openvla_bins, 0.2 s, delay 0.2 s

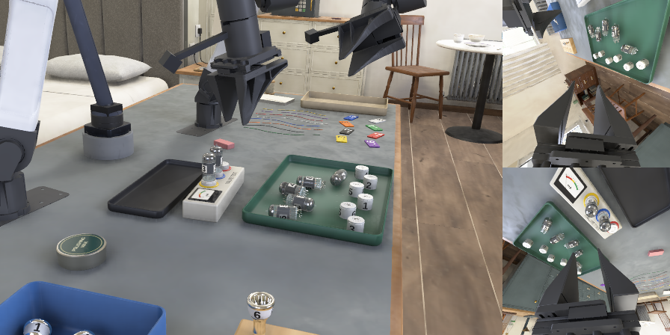R -25 -83 812, 17 88 44, -71 -20 68, 38. L 179 -193 945, -23 74 -63, 52 64 56, 38. Camera 344, 4 -94 -34

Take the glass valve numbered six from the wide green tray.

144 138 140 128 168 129 128 128 128 128 128 128 128 128
